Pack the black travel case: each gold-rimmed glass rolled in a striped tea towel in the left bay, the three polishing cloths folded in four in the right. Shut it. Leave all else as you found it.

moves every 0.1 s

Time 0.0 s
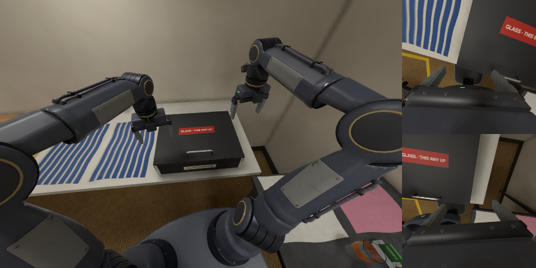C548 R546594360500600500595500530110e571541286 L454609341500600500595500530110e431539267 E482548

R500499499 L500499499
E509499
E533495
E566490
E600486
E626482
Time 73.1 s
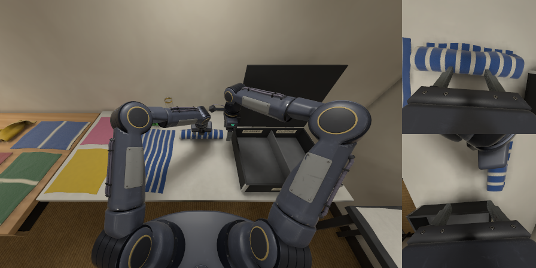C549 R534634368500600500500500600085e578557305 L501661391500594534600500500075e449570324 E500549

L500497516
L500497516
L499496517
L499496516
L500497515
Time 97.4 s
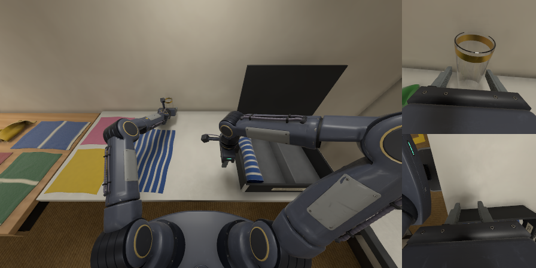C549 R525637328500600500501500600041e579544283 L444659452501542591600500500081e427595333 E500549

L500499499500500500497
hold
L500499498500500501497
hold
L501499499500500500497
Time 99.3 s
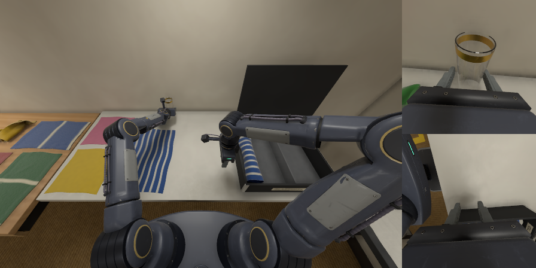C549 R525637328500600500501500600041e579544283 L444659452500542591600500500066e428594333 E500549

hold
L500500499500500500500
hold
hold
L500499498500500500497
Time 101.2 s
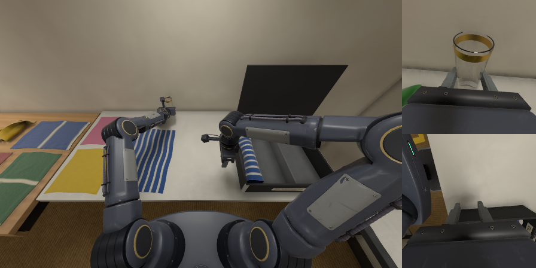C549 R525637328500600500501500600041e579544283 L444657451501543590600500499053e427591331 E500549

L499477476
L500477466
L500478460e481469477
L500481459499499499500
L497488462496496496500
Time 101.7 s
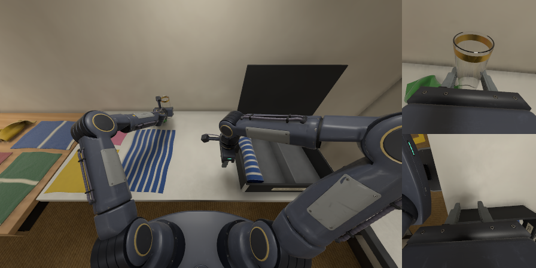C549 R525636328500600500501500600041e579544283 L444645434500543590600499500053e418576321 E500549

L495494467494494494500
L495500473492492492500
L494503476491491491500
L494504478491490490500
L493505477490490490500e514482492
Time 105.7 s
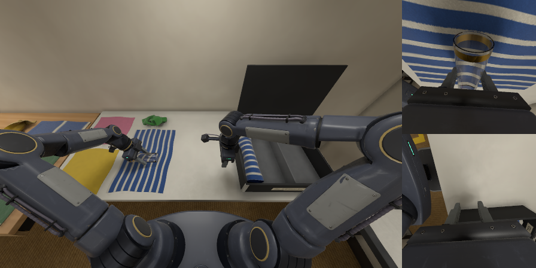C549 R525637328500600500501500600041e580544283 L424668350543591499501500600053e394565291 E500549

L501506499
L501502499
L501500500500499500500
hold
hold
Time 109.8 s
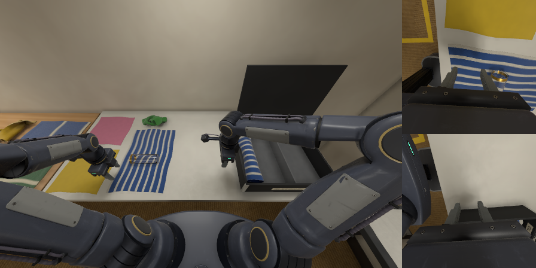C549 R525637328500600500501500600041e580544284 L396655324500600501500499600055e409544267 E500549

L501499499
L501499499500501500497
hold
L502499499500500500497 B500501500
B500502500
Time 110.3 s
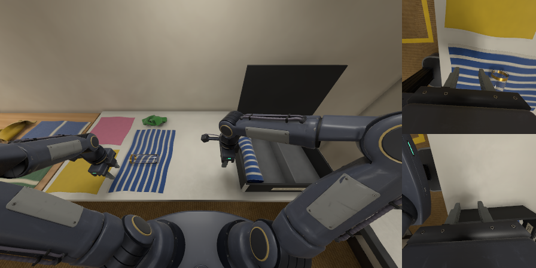C549 R525637328500600500501500600041e579544284 L396655324500600500501500600046e409544267 E500549

L503499499500500500497 B500503500
L504500499 B500503500
L505500499500500500497 B500504500
L505499499 B500505500
L506499499 B500506500
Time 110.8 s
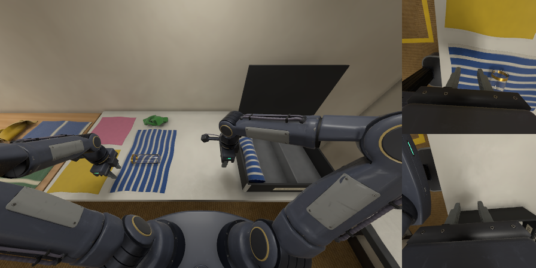C549 R525637328500600500501500600041e579544284 L398655324500600500501500600040e409544267 E500549

L507499499 B500507500
L508499500 B500508500
L508499499 B500508500
L509500499 B500509500
L510499499 B500510500
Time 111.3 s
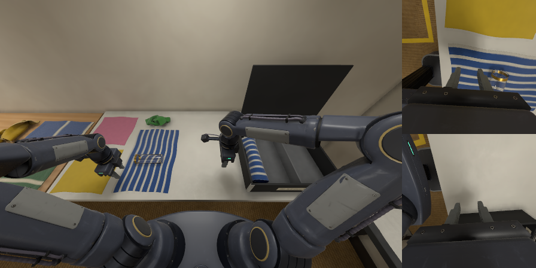C549 R525637328500600500501500600041e579544284 L402655324500600500501500600040e410543266 E500549

L510499499 B500510499
L511499499 B500511500
L513499499 B500512500
L513499499 B500513500
L513500499 B500513500
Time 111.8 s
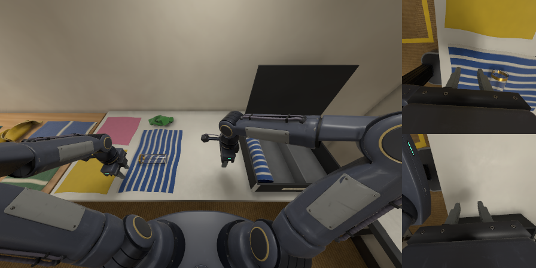C549 R525637328500600500501500600041e580544284 L409655324500600500501500600040e412543266 E500549

L514500499 B500514500
L514499499 B500514500
L515499499 B500515500
L515500499 B500515500
L516500499 B500515499
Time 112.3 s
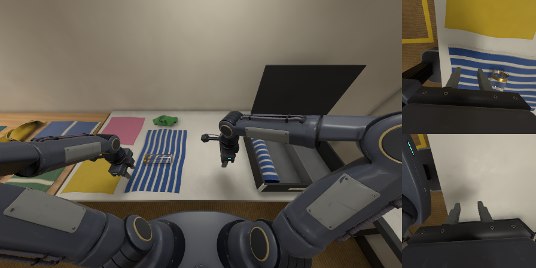C549 R525637328500600500501500600041e580544284 L417655323500600500501500600040e413542267 E500549

L516499499 B500516499
L517499499 B500517500
L516500499 B500517500
L517499500 B500517500
L518499499 B500517500
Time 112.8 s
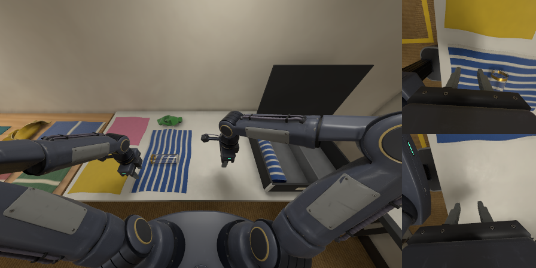C549 R525637328500600500501500600041e579544284 L424655324500600500501500600040e413542268 E500549

L517500499 B500517500
L518499499e497502504 B500518500
L517499499 B500518500
L517500499 B500518500
L518500499 B500518500
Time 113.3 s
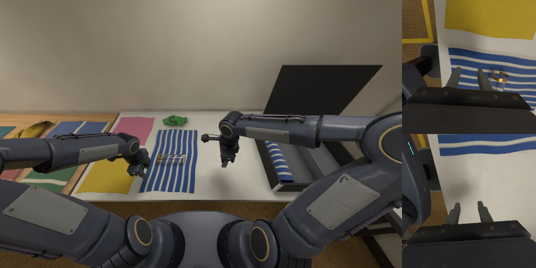C549 R525637328500600500501500600041e580544284 L435655323500600500501500600040e413543270 E500549

L518499499 B500517500
L518499499 B500518499
L517499499 B500517499
L517500499 B500518500
L517500499 B500517500
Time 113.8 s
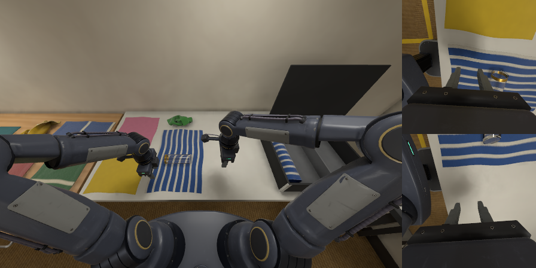C549 R525637328500600500501500600041e579544284 L443655323500600500500500600040e413543274 E500549

L517499499 B500517500
L517499499 B500517500
L517499499 B500517500
L516500499 B500516500
L516499499 B501516500
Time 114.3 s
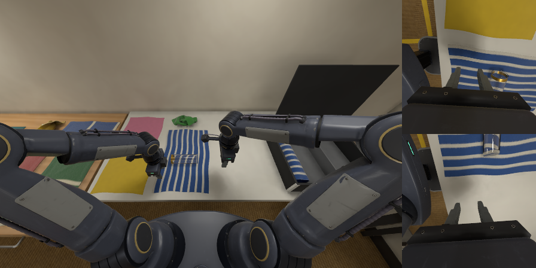C549 R525637328500600500501500600041e580544284 L453655323500600500501500600040e415544279 E500549

L515500499 B500515500
L515500499 B500515500
L515499499 B500515500
L513499499 B500514500
L513500500 B500513499
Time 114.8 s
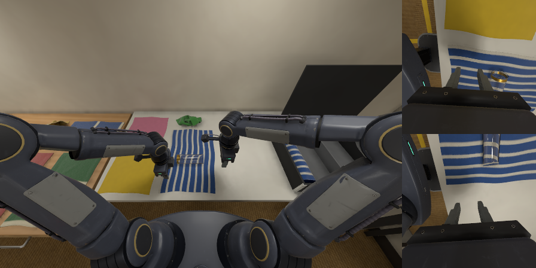C549 R525637328500600500501500600041e580544283 L460655323500600500501500600040e417545283 E500549

L513499499 B500513499
L512499499 B500512500
L511499499 B500511500
L511499499 B500511500
L510500499 B500510500
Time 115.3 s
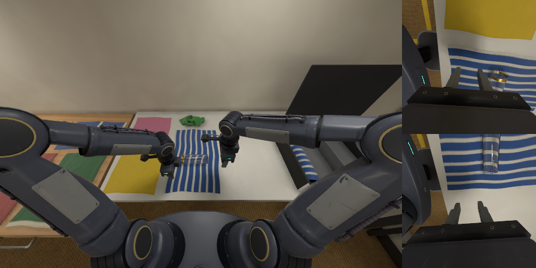C549 R525637328500600500501500600041e580544283 L466655323500600500501500600040e419545287 E500549

L509500499e500504507 B500509500
L509500499 B500509500
L508499499 B500508500
L507499499 B500507500
L506499499 B500506500
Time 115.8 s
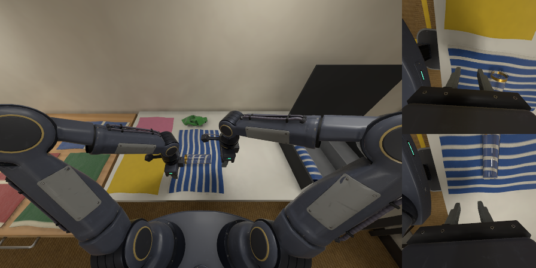C549 R525636328500600500501500600041e580544283 L470655323500600500501500600040e420546290 E500549

L505500499 B500505500
L504500499 B500505500
L504499500 B500504500
L503499500 B500503500
L502499499
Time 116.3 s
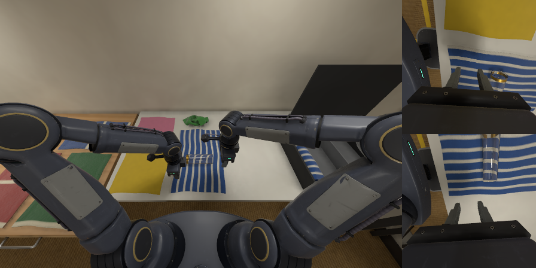C549 R525637328500600500501500600041e580544283 L472655323500600500501500600040e421546291 E500549

hold
hold
hold
R499506496 L500503497
R499514492 L500507494
R498525486 L499513489
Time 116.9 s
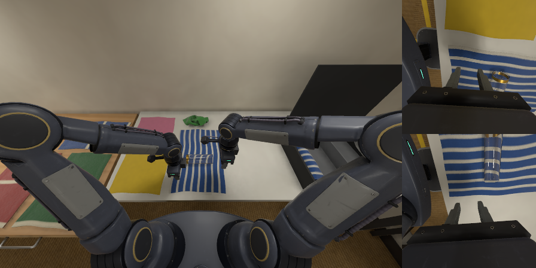C549 R525640327500600500501500600041e579544284 L472656322500600500501500600040e421547292 E500549

R498533482 L499518486
R497540478 L498522484
R497542477 L499522485
R497540478 L499519488
R497537481 L500516491
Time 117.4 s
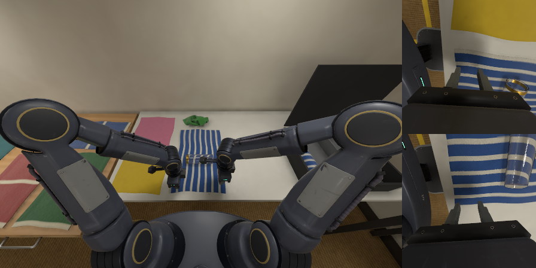C549 R523660316500600500501500600041e575548294 L471667315500600500501500600040e424549297 E500549

R497530486 L500513495
R498523491 L500510497
R500516495 L500508499
R500512498 L500506499
R500508499 L500504500
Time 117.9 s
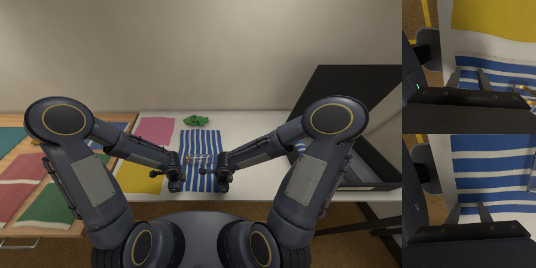C549 R522672312500600500501500600041e569552303 L471673314500600500501500600040e427551302 E500549

R500505500 L500503499
hold
R500501499500499500497
hold
hold
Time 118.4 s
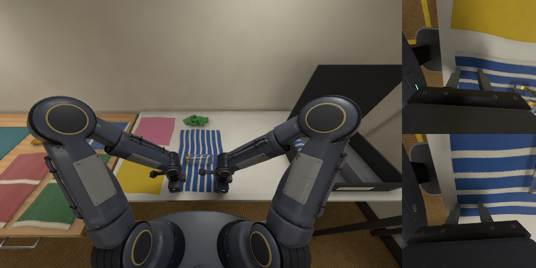C549 R522673312500600500500500600040e569552305 L471674314500600500501500600040e428551303 E500549

hold
hold
hold
R500501500500500500495 L500501500500499500493
R500501501500500500490 L500501501500499500490
R500501502 L500501502
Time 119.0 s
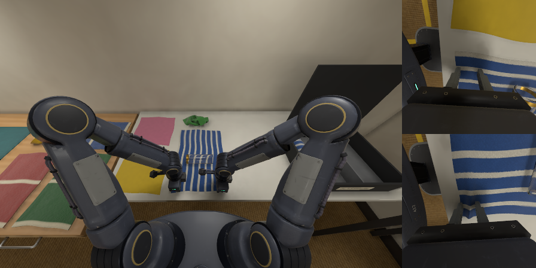C549 R522673313500600500500500600029e569552305 L472673314500600500500500600040e427551303 E500549

R501501502500500500495 L499501502
R501501502 L499501502500500500493
R500501502500500500495 L499501503500500500490
R500501503 L500501502
R500501503500500500495 L500501502501500500493
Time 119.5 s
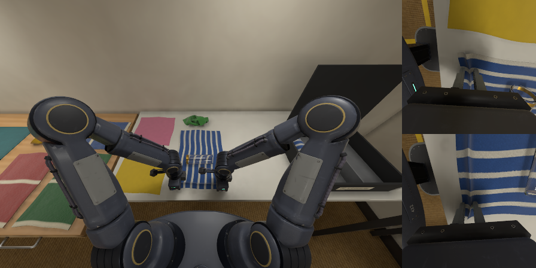C549 R522673314500600500500500600019e569553305 L471673316500600499500501600020e427552303 E500549

R501501502 L500501502e497503503
R501501502500501500496 L499501502500500500496e497503503
R501501502 L499501503e499502502
R501501502500500500497 L500501503500500500497e500502502
R500501503 L500501502
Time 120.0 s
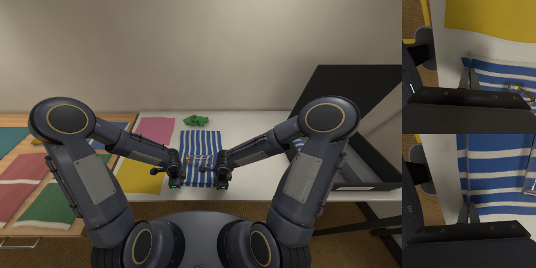C549 R522673315500600500500500600004e570553305 L471673317500600500500500600003e426552304 E500549

R500501502500500500495 L500501501
R500501503 L500501502
R501501503501500500500 L500501502
L499501502
hold
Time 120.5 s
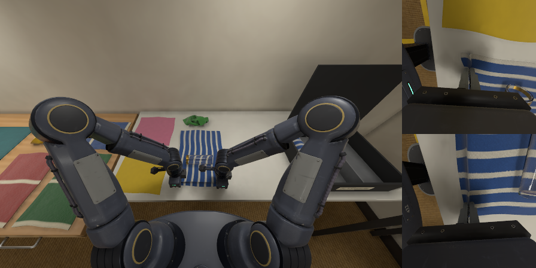C549 R522673317500600500500500600003e570553306 L472673318500600500500500600003e426553304 E500549

hold
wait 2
R500496501 L500496500
R500490503 L500491500
R500486503 L500486501
R500484502 L500485502
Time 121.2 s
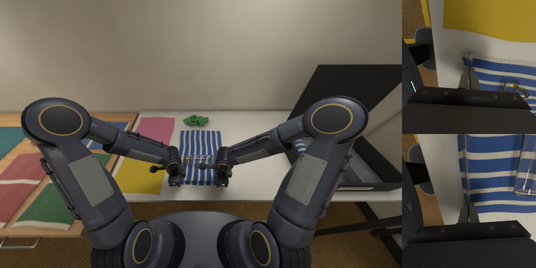C549 R522670317500600500500500600003e571552303 L472670318500600500500500600003e425551301 E500549

R500482504 L500484503
R501481506 L500482505
R501481508 L500481507
R500481509 L500482509
R500480512 L499482511
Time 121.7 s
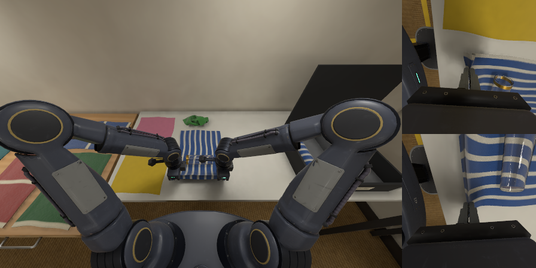C549 R522660321500600500500500600003e575549297 L472661322500600500500500600003e422548295 E500549

R500480514 L499481513
R500480516 L500481514
R500482518e505502500 L500482516
R500484520 L500485519
R500487523 L500487521e497505506
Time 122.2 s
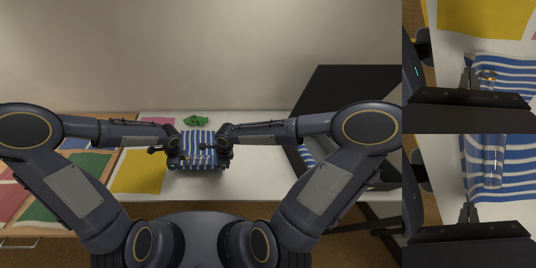C549 R522651330500600500500500600003e577549295 L471652330500600500500500600003e421547292 E500549

R500490525 L499490522e498506510
R500493526 L499492524e500506512
R501497526 L500496524e502507514
R501501525 L500499524e502509515
R500504524 L500503523e503510516
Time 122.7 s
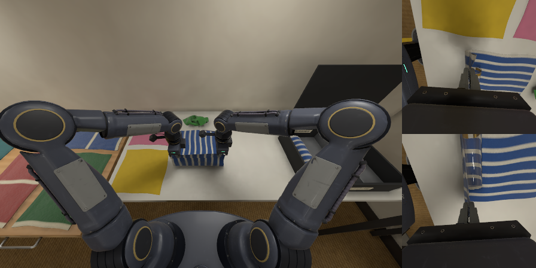C549 R522648344500600500500500600003e576552301 L472649344500600499500501600003e421551298 E500549

R500507522 L499506521e503511517
R500511520 L499510519e503511517
R500513517 L500512517e503511516
R500515513 L500513513e503511514
R500516509 L500514509e502510513
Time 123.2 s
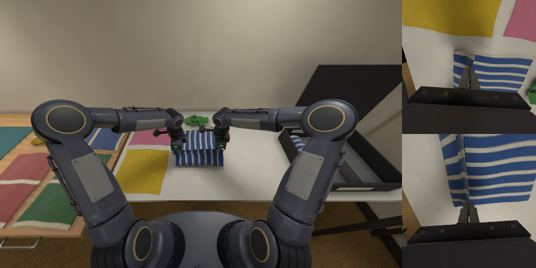C549 R522653354500600500500500600003e575559309 L472653353500600499500501600003e422556306 E500549

R500516505 L500514506e502509511
R500516502 L500515503
R500514498 L500513499
R500511496 L500511497
R500506497 L500505497
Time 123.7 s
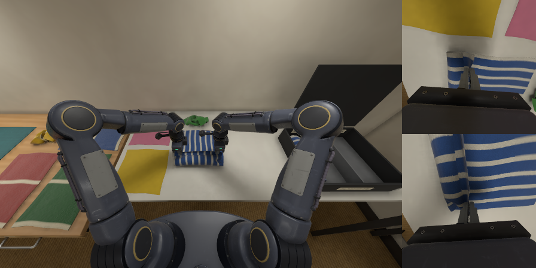C549 R522662356500600500500500600003e574562313 L472661355500600499500501600003e423560310 E500549

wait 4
L500500499
L499500499
hold
L499500499
hold
hold
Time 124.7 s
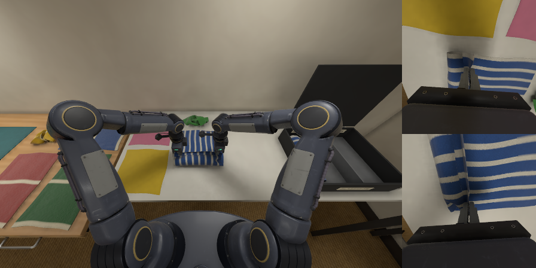C549 R522663356500600500500500600003e573562313 L471662355500600500500500600003e423560310 E500549

R501502500 L500503501
R501504501 L500506503
R501507503 L500509505
R501509505500500500510 L499510507500500501511
R501508505500500500509 L499509507
